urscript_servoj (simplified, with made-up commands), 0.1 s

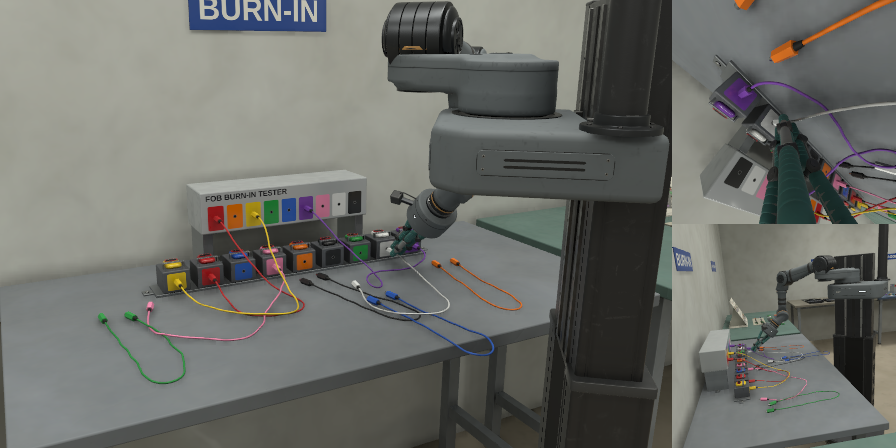R joints 35 68 95 82 -47 -51 108, 266 -562 42, 51 -51 -70, -48 50 -72, 8. Torso joints 940. Base. Camera 113 973 526, 19 -95 -26, -98 -20 0
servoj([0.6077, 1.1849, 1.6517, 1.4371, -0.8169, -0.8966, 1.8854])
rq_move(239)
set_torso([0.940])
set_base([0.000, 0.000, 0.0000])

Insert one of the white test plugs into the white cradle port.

servoj([0.6148, 1.1519, 1.6635, 1.4001, -0.8124, -0.8881, 1.9026])
rq_move(255)
set_base([0.000, 0.000, 0.0002])
